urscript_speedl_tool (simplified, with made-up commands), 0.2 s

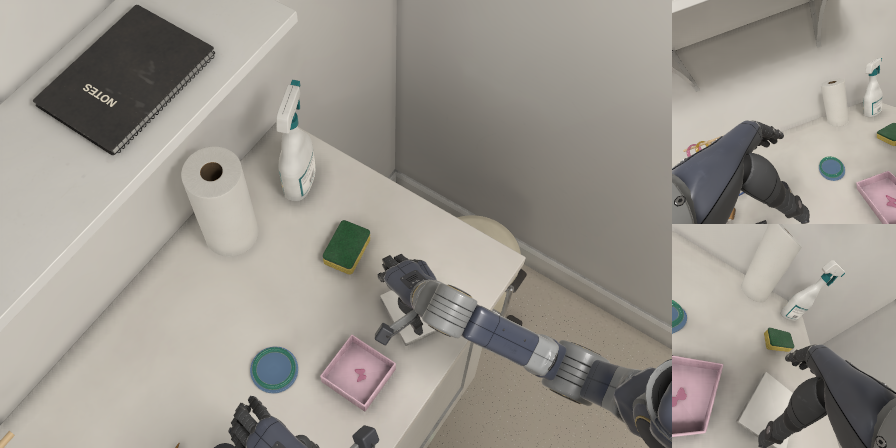R 41 1417 637, 0 100 7, -48 -6 88, 96, tips 15 -13 123, 21 109 123, 4 109 122, -13 109 119, -27 104 102. L -149 1264 367, -6 88 47, 80 32 -50, 96, tips 15 12 123, 21 -106 124, 4 -106 125, -13 -107 122, -28 -104 102. Camera 1523, -5 87 49, 100 5 0

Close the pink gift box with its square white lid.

right: speedl(in_tool([-0.119, 0.021, 0.101, 0.14, 0.07, 0.18]), a=5)
right: rq_move(0)
right: set_thumb([-0.002, -0.013, -0.010])
right: set_index([0.000, 0.016, -0.013])
right: set_middle([0.000, 0.011, -0.007])
right: set_ring([0.000, 0.011, -0.004])
right: set_little([-0.001, 0.011, -0.008])
left: speedl(in_tool([0.000, 0.000, 0.000, 0.00, 0.00, 0.00]), a=5)
left: rq_move(0)
left: set_thumb([0.000, 0.000, 0.000])
left: set_index([0.000, 0.000, 0.000])
left: set_middle([0.000, 0.000, 0.000])
left: set_ring([0.000, 0.000, 0.000])
left: set_little([0.000, 0.000, 0.000])
